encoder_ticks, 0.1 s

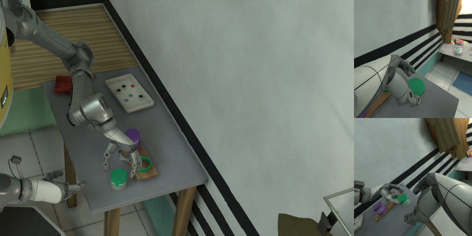R joints -23 55 -53 135 -64 -39 160, 327 -147 933, 45 78 -44, 87 -50 0, 44, tips 12 9 134, 16 93 136, 7 47 80, -11 43 71. L joints 34 32 -73 121 7 -66 93, 479 -56 873, -8 -45 -89, -98 18 0, 67, tips 12 -9 134, 26 -92 136, 7 -93 135, -11 -43 71. Torso joints 787. Camera 455 -1177 2162, 12 73 -67, 99 -6 12
1787,2673,1445,3585,1317,1599,3869,44,12,9,134,16,93,136,7,47,80,-11,43,71,2437,2410,1216,3428,2129,1303,3104,67,12,-9,134,26,-92,136,7,-93,135,-11,-43,71,787

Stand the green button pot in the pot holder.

1787,2673,1445,3585,1317,1599,3869,45,12,9,134,16,92,136,7,47,80,-11,44,70,2423,2406,1213,3406,2115,1324,3100,67,12,-9,134,26,-92,136,7,-93,135,-11,-43,71,787
